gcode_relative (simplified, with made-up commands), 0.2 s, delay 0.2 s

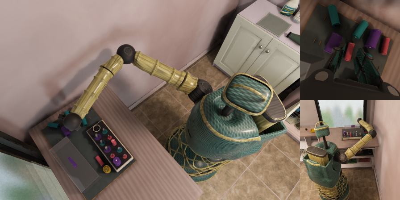R 895 -228 73, 24 -34 -91, -82 -58 0, 35. Base. Camera 571 294 1212, -14 -45 -88, -97 25 3

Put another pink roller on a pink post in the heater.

G91 G1 X-0.7 Y-0.8 Z-9.3
